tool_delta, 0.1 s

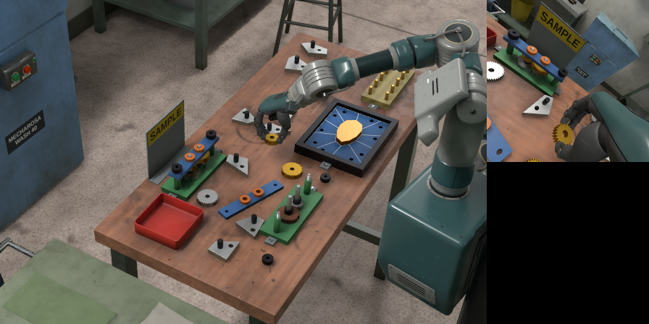R 112 1251 1570, 1 100 -2, -87 2 50, 25, tips 15 27 124, 23 67 125, 6 68 125, -10 43 56, -22 42 50. Base. Camera 1347, 2 65 76, 100 -3 0

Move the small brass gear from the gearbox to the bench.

R479516543499500500485t502517496i499491498m500492497r500500500l500500500
